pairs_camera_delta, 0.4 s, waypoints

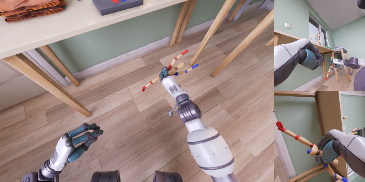R 184 -101 670, 14 -64 76, -69 -61 -39, 26, tips 22 34 153, 33 78 154, 9 82 154. L -157 165 444, 75 -31 59, -3 87 50, 0, tips 21 -52 153, 34 -64 154, 9 -66 154. Base. Camera 946, 0 -47 -88

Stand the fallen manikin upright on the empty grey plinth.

R: position x=-27 y=+2 z=-27 rotation rx=+10.5 ry=+3.9 rz=-11.7 grip=-16 thumb thumb_x=-1 thumb_y=+8 thumb_z=-2 index index_x=+0 index_y=-4 index_z=-1 middle middle_x=+0 middle_y=-4 middle_z=+0 | L: position x=+0 y=+0 z=+0 thumb thumb_x=+1 thumb_y=-1 thumb_z=+0 index index_x=-1 index_y=+2 index_z=-1 middle middle_x=-1 middle_y=+1 middle_z=-1 | base forward=+0 left=+0 turn_left=+0.0
